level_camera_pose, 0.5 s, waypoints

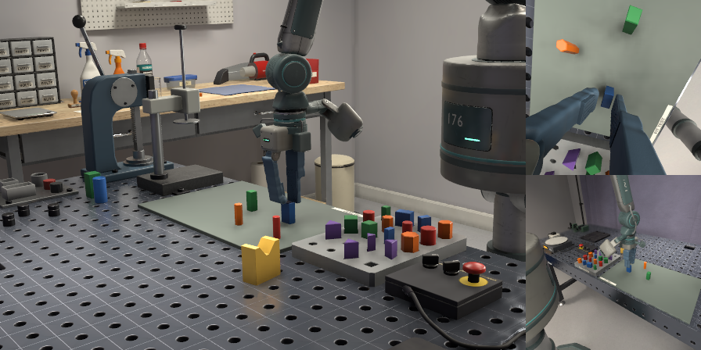R 45 364 1309, 0 100 -1, 78 0 63, 25. Base. Camera 425, -1 24 97, 100 4 0
R511591577500600499578500563025 B500500500

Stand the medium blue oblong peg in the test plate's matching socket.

R511595577500600500578500562025
